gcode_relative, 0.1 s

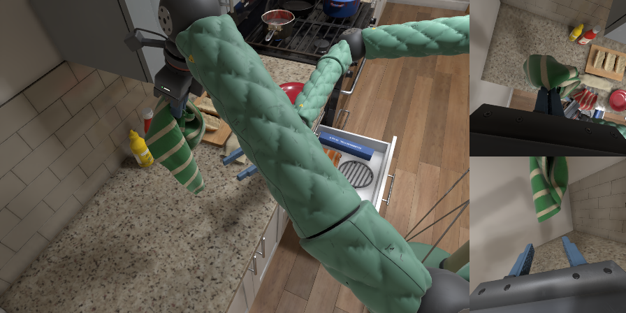R 887 29 727, 76 65 -1, 65 -76 0, 56. L 975 72 974, 32 -11 -94, -33 -94 0, 4. Base. Camera 796 519 1366, 11 -64 -76, -99 -7 -8

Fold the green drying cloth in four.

T2 G91 G1 X-0.6 Y0.1 Z0.3 A0.0 B0.0 C0.0 S1.0
